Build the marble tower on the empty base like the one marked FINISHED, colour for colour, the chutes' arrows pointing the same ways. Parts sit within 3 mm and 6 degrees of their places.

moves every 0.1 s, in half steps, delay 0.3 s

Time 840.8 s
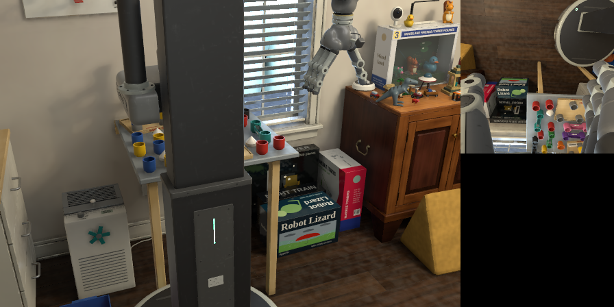C525 R579605608500600500406500465152t500408676i530590678m500590678r470590678e495494640

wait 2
B500500498
B500500496
B500500495
B500500493
B500500491
B500500490
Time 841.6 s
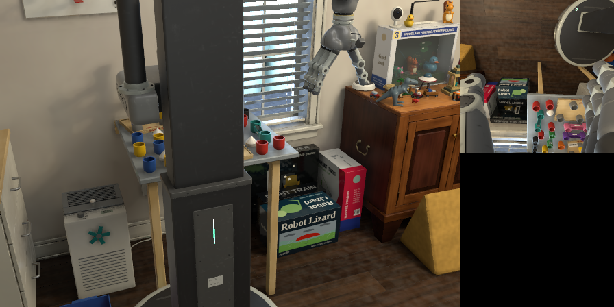C525 R579605607500600500406500466152t500408676i530590678m500590678r470590678e496494640

B500500489
B500500488
B500500486
B500500485
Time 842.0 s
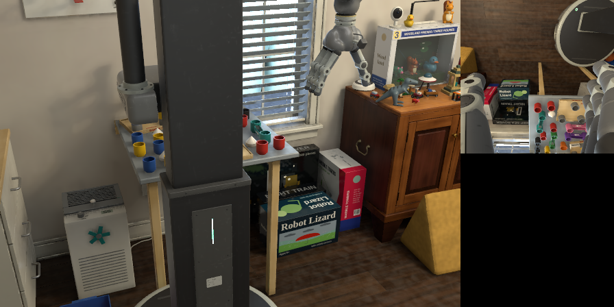C525 R580605604500600500405500469152t500408676i530590678m500590678r470590678e498494639

B500500485
B500500484
B500500483
B500500483
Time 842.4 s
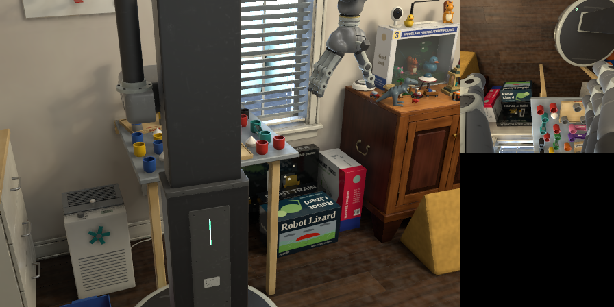C525 R582605599500600500404500473152t500408676i530590678m500590678r470590678e502494638

B500500483
B500500483
B500500483
B500500483
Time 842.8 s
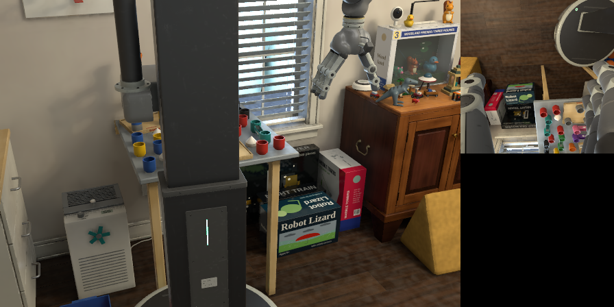C525 R584605593500600500402500478152t500408676i530590678m500590678r470590678e506494636

B500500483
B500500484
B500500485
B500500486
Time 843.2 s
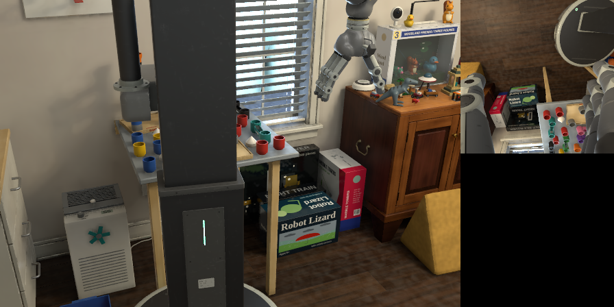C525 R585605587500600500401500483152t500408676i530590678m500590678r470590678e510494634

B500500486
B500500487
B500500489
B500500491
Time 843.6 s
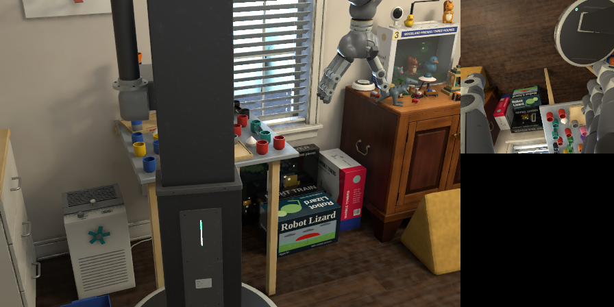C525 R586605582500600500401500488152t500408676i530590678m500590678r470590678e513494632

B500500492
B500500494
B500500495
hold
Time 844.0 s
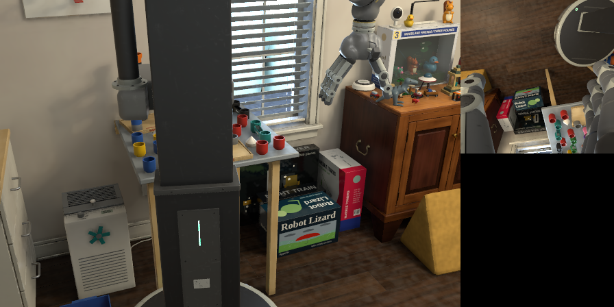C525 R587605578500600500400500491152t500408676i530590678m500590678r470590678e515494631

B500500498
hold
hold
hold
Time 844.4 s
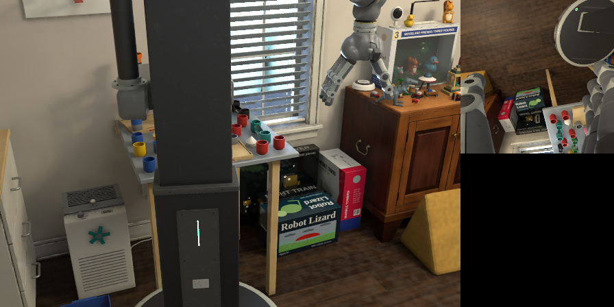C525 R587605577500600500400500492152t500408676i530590678m500590678r470590678e516494630

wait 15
B498500500
B488500500
B473500500
B459500500
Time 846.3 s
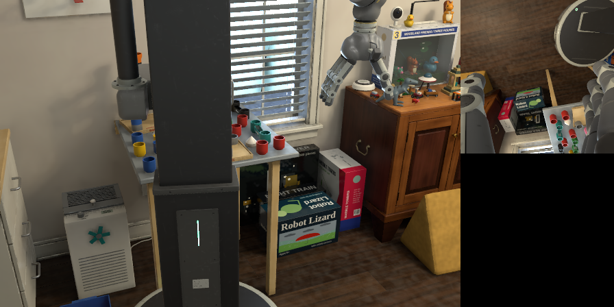C525 R587605577500600500400500492152t500408676i530590678m500590678r470590678e516494630

B451500500
B451500500
B459500500
B472500500
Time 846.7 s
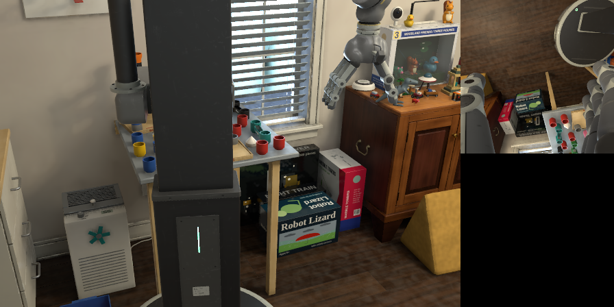C525 R588605564500600500400500492152t500408676i530590678m500590678r470590678e517494614

B488500500
B498500495
B501500487
B501500476
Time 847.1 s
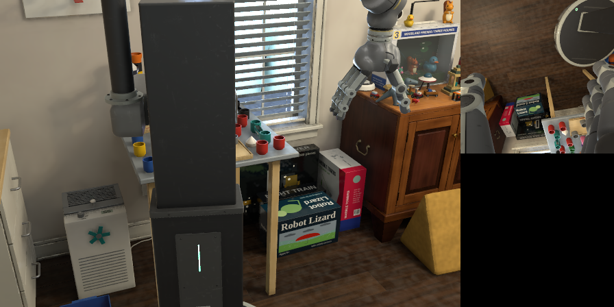C525 R589605547500600500400500492152t500408676i530590678m500590678r470590678e518493601

R500500494 B500500467
B500500458
R500500500 B500500451
B500500444
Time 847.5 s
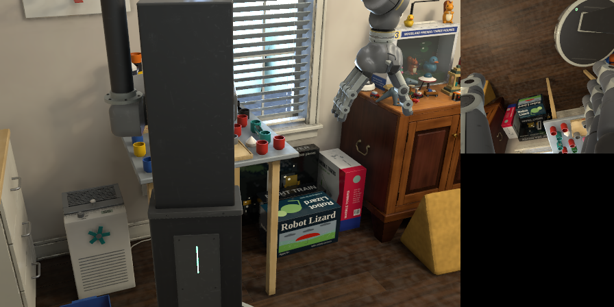C525 R590605542500600500400500497152t500408676i530590678m500590678r470590678e522494598

B500500437
R499500498 B500500431
B500500427
B500500424
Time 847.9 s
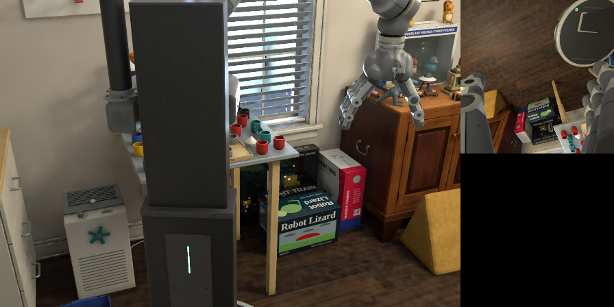C525 R590605524500600500401500512152t500408676i530590678m500590678r470590678e533494589

B500500421
B500500420
B500500420
B500500421
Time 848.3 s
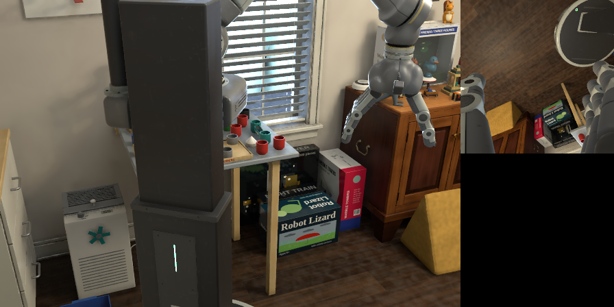C525 R585605497500600500406500535152t500408676i530590678m500590678r470590678e544494574

B500500424
B500500427
B500500432
B500500437
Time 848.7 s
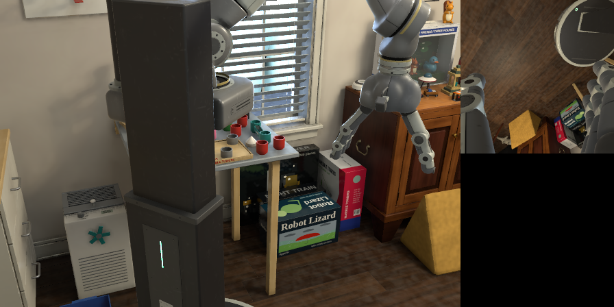C525 R573605471500600500417500556152t500408676i530590678m500590678r470590678e552494555

B500500444
B500500451
B500500459
B500500468
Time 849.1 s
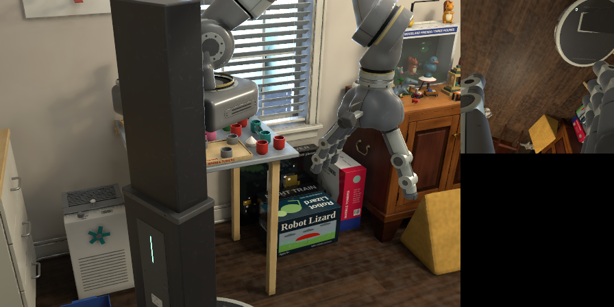C525 R558605452500600500431500572152t500408676i530590678m500590678r470590678e554494540

B500500477
R501500502 B500500487
R503500503 B501500495
R502498501 B506500500
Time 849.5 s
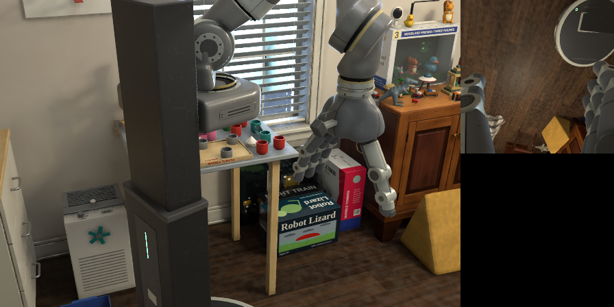C525 R548605443500600500439500579152t500408676i530590678m500590678r470590678e555494531

B516500501
R502500501 B526500501
B536500500
B544500500
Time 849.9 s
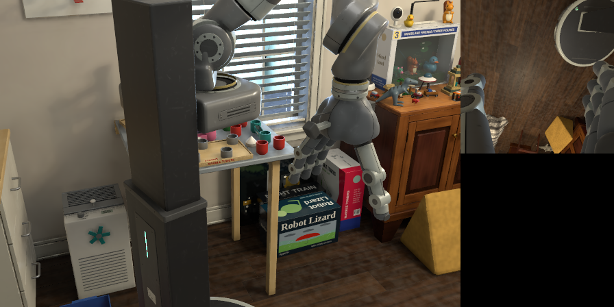C525 R548605443500600500441500580152t500408676i530590678m500590678r470590678e557493532

B551500500
B557500500
B562500500
B565500500
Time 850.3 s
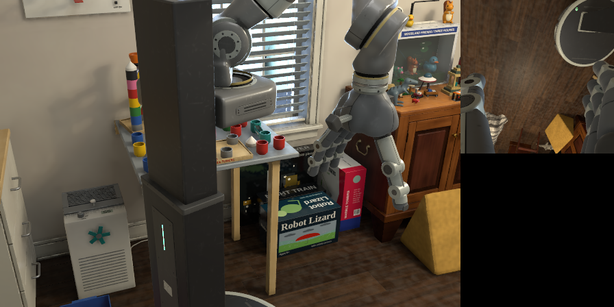C525 R562605453500600500441500580152t500408676i530590678m500590678r470590678e572494544

B567500500
B567500500
B566500500
B563500500
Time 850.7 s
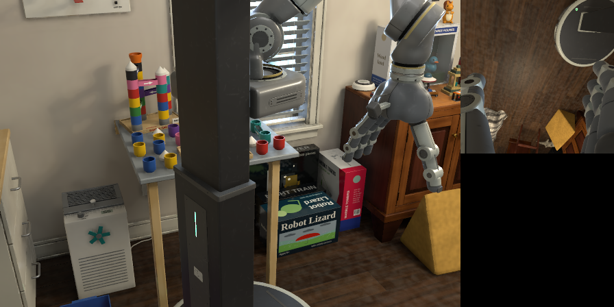C525 R584605469500600500441500580152t500408676i530590678m500590678r470590678e595494560

B559500500
B553500500
B546500500
B537500500
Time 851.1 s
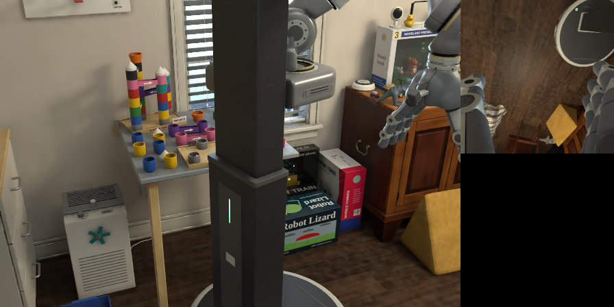C525 R607605487500600500441500580152t500408676i530590678m500590678r470590678e617494577

B528500500
B519500500
B510500500
B502500503
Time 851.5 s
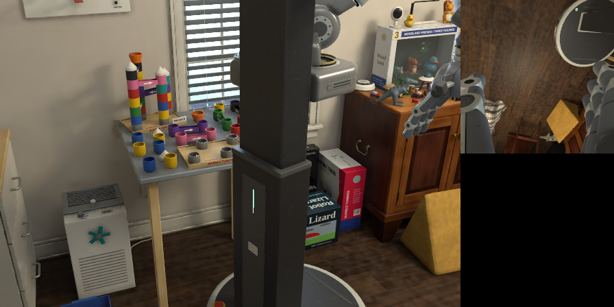C525 R623605498500600500441500580152t500408676i530590678m500590678r470590678e631494587

B499500511
B499500521
B500500531
R503500503 B500500541
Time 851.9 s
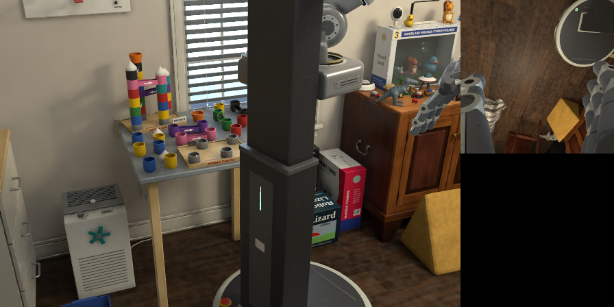C525 R626605500500600500440500580152t500408676i530590678m500590678r470590678e633494590

B500500549
B500500556
B500500563
R501500502 B500500569
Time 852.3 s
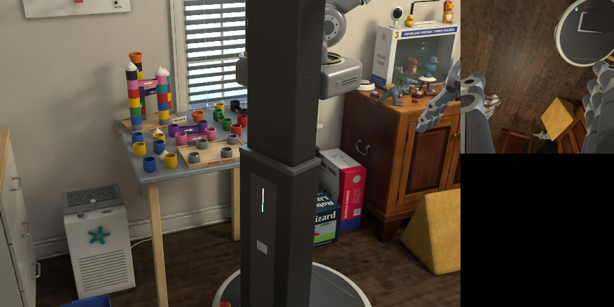C525 R635605509500600500432500573152t500408676i530590678m500590678r470590678e632494599

B500500573
B500500576
B500500578
B500500579
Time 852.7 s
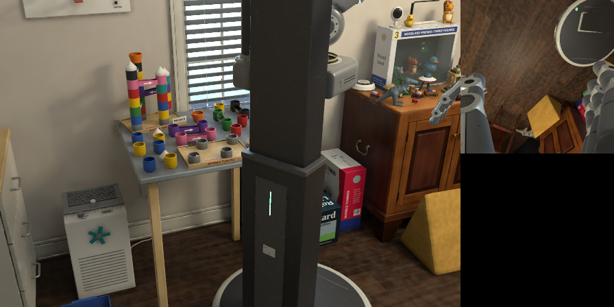C525 R650605527500600500419500558152t500408676i530590678m500590678r470590678e629494616

B500500579
B500500578
B500500574
B500500570
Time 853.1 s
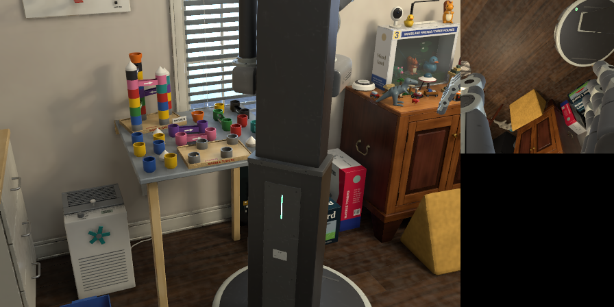C525 R662605552500600500407500537152t500408676i530590678m500590678r470590678e621494634

B500500565
B500500559
B500500551
B500500543
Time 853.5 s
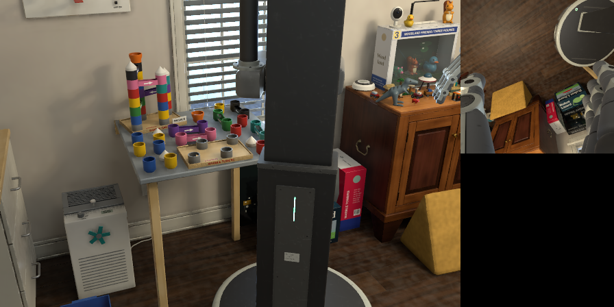C525 R668605578500600500401500516152t500408676i530590678m500590678r470590678e610494648

B500500534
B500500525
B500500515
R501500498
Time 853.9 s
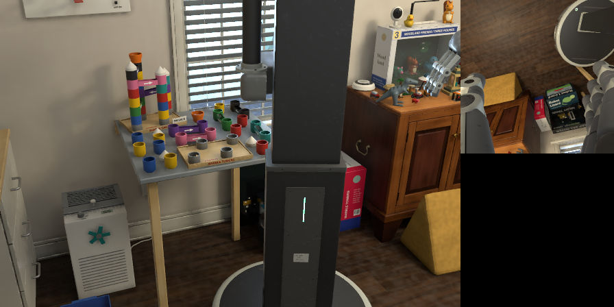C525 R668605596500600500400500501152t500408676i530590678m500590678r470590678e601494656

hold
R499500498
hold
hold
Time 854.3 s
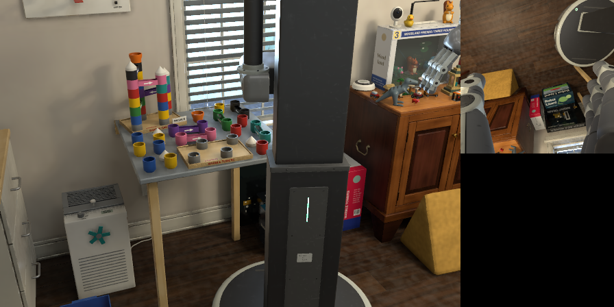C525 R668605600500600500400500497152t500408676i530590678m500590678r470590678e600494657

hold
R482494517t500505500i500495500m500495500r500495500
R462488537500498500500t500512500i500488500m500488500r500488500
R441490557500492500500
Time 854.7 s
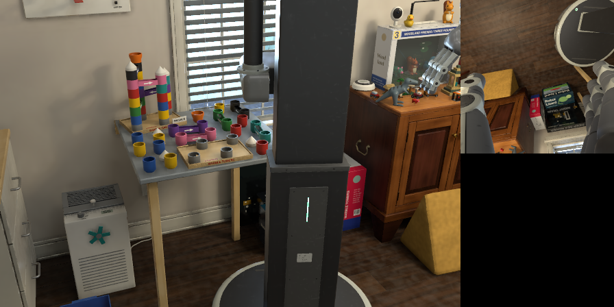C525 R668605600500600500400500497152t500408676i530590678m500590678r470590678e600494657

R426500571500486500500t500510499i500490499m500490499r500490499
R421506577500478500500t500508499i500490499m500490499r500490499
R420510579501470502500t500507500i500489500m500489500r500489500
R419512577501462502500t500506500i500488500m500488500r500488500
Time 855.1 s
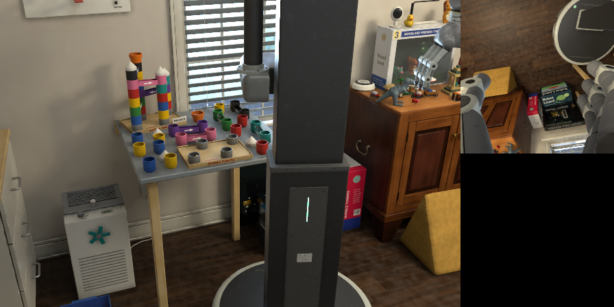C525 R658604609500600500400500493136t500419676i530578679m500578679r470578679e585488662

R421512577499456502500t500507500i500487500m500487500r500487500
R421514577499452502500t500507500i500488500m500488500r500488500e411474484
R419516577501452502500t500508499i500488500m500488500r500488500
R421516577502452501500t500509499i500488500m500488500r500488500
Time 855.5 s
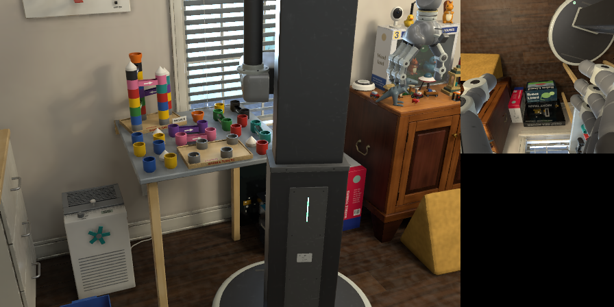C525 R641606626501600500405501469115t500426676i530565678m500565678r470565678e564483663

R421516577501452502500t500510500i500488500m500488500r500488500
R421518579500450500500t500510500i500488500m500488500r500488500
R421520579500450500500t500511500i500495500m500495500r500495500
R420520575501452502500t500511500i500495500m500495500r500495500
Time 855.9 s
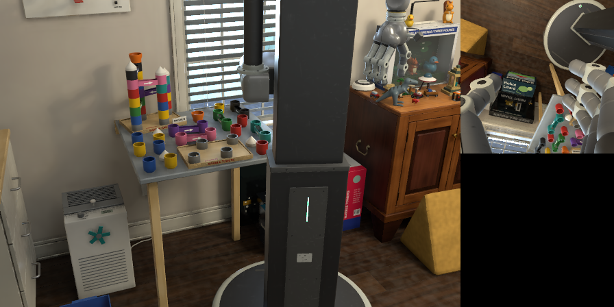C525 R623610643500600500423500436092t500435676i530550678m500550678r470550678e545479658

R421520577502452501500t500510500i500497500m500497500r500497500e461490471
R423522576502452501500t500512500e468490473
R422522574501452502500t500502500e470498481
R421522577501450502500t500508499i500494499m500494499r500494499e472502489
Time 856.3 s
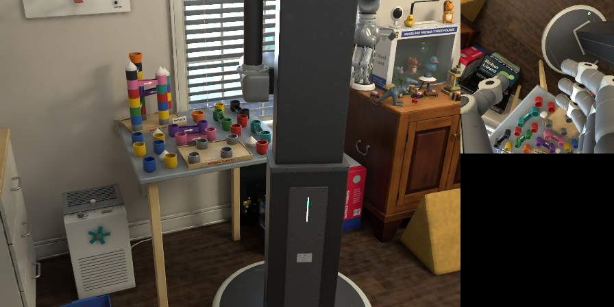C525 R606614660501600499452499412072t500447676i530542678m500542678r470542678e532477653

R421524579502450501500t500505500i500499500m500499500r500499500
R423526576502452501500t500508499i500497500m500497500r500497500
R422526574502452501500t500502500i500502500m500502500r500502500
R423526576502452501500
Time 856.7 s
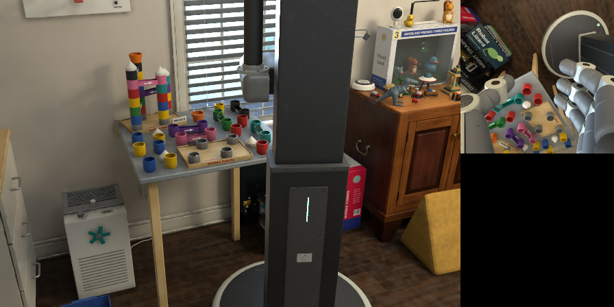C525 R588619677500600499488499401060t500455676i530538678m500538678r470538678e525478651

R423528576501450502500i500502500m500502500r500502500
R425530576501450502500
R425530576502452501500
R425532576502452501500
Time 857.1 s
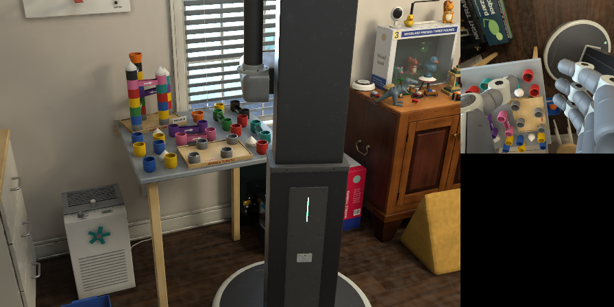C525 R571625694501600499526499403057t500459676i530539678m500539678r470539678e518482655

R425534576502452501500
R427536575501452502500
R428538573501450502500
R428540573502450501500
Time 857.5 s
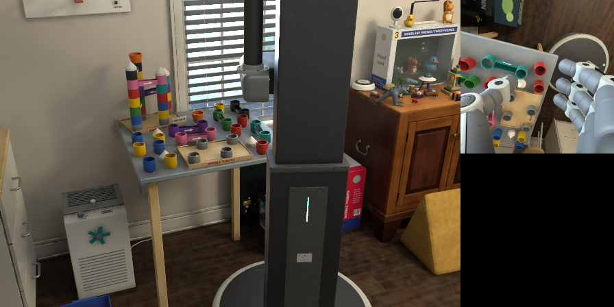C525 R554632710500600499560499420058t500458676i530539678m500539678r470539678e513489661

R428542573502452501500
R428546573502452499500
R430550570502452499500
R431556568502452501500
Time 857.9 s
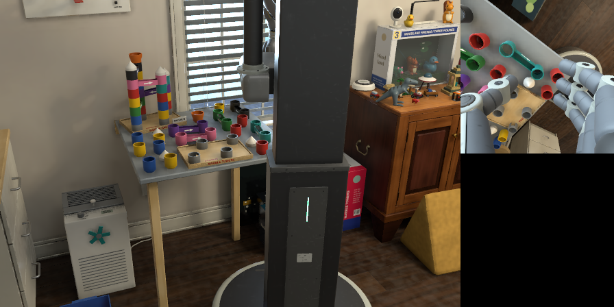C525 R537641726500600499585499448058t500458676i530539678m500539678r470539678e508499669

R435560567502454501500
R440566563502460501500
R447574557501466502500
R458578546501474502500
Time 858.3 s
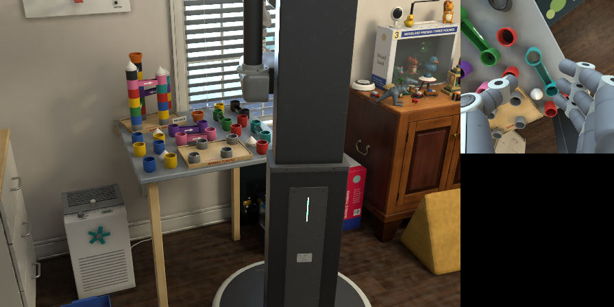C525 R521653741501600499598499482058t500458676i530539678m500539678r470539678e504513677

R471576532502482501500
R486560518504490501500
R496542509
R501522504
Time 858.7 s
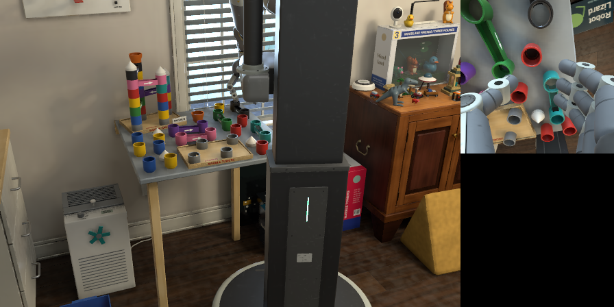C525 R510669753500600498600500506058t500458676i530539678m500539678r470539678e502531685

hold
R502498499500500500500
R502498499
hold
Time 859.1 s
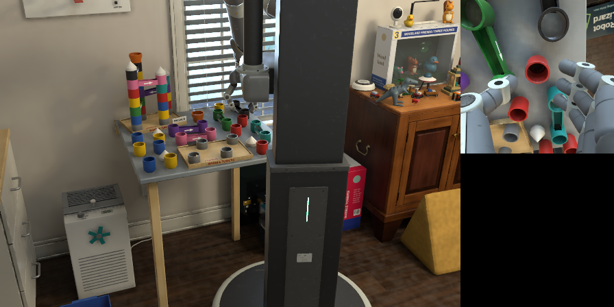C525 R508677754500600500600500509058t500458676i530539678m500539678r470539678e503536687

hold
hold
R498514501
R499530502
R499538502
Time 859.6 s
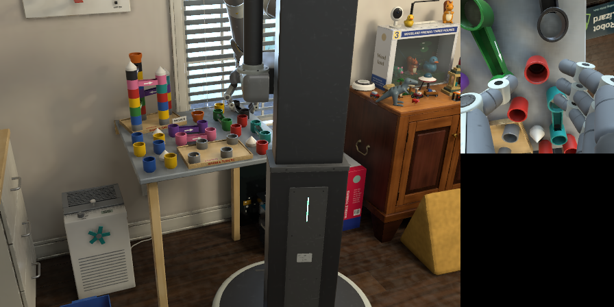C525 R509677754500600500600500509058t500458676i530539678m500539678r470539678e503536687

R500536500
R500528500t500503500i500499500m500499500r500499500
R500522500i500497500m500497500r500497500
R500514500t500505500i500495500m500495500r500495500
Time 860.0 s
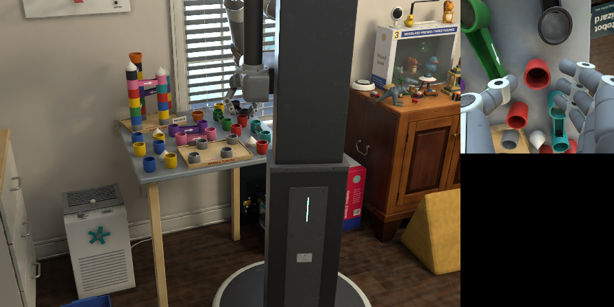C525 R508683755500600500600500509058t500458676i530539678m500539678r470539678e503542689

R499508498t500505500
R500502500t500505500i500495500m500495500r500495500
Rt500505500i500496500m500496500r500496500
R500500500t500502500i500499500m500499500r500499500
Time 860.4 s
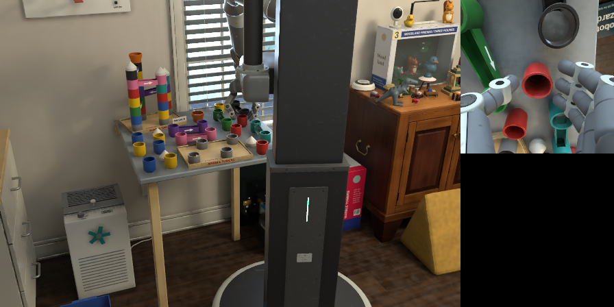C525 R508688755500600500600500509051t500461676i530536678m500536678r470536678e503544689

Rt500509498i500496499m500496499r500496499
R499496498t500515496i500493499m500492499r500493499
R498474494m500492498
R496450486i500494499m500489498r500494499
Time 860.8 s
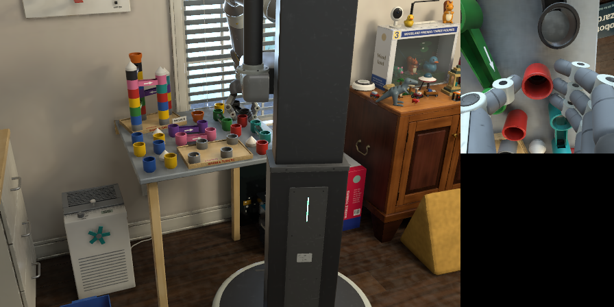C525 R508688755500600500600500509045t500465676i530533678m500534678r470533678e503544689

R492436461t500507499i500497500m500489498r500497500
R487436433t500503499i500500501m500490498r500500501
R481444414t500501501i500502501m500491499r500502501
R481454404t500501501i500503501m500492499r500503501
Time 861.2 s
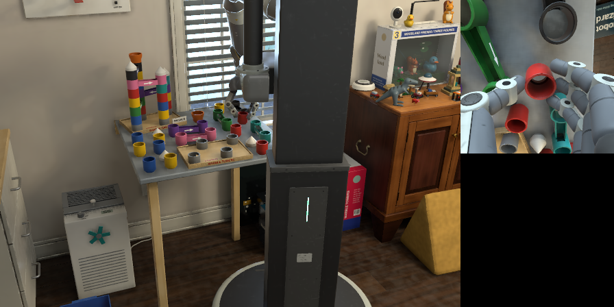C525 R508680752500600500600500509042t500471674i530525677m500536679r470525677e502534686

R480466400t500500501i500503500m500493499r500503500
R479474398i500503500r500503500
R479484396t500501499m500495499
R477492396
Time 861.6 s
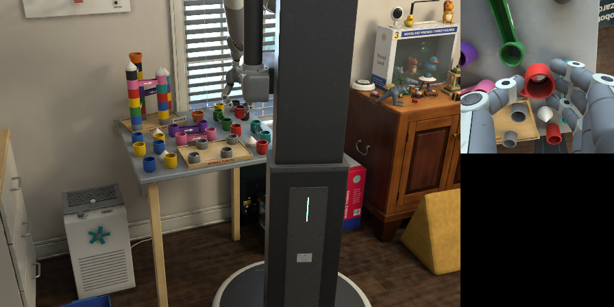C525 R503669733500600501600500509043t500468676i530527678m500535679r470527678e498517675

R482508408t500501499i500501500r500501500
R483522422m500496499
R489530451
R496528476t500503499m500495499
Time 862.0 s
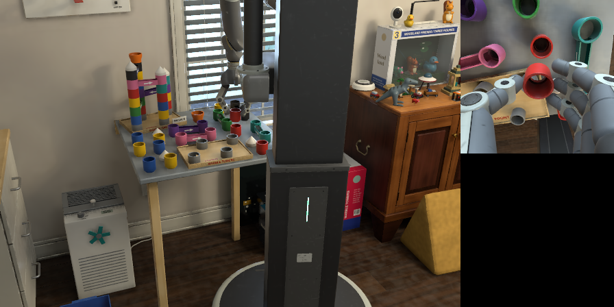C525 R499666710500600501600500509044t500467676i530529678m500534679r470529678e496508667

R500518492t500504499i500499500r500499500
Rm500494499
Rt500504499
hold
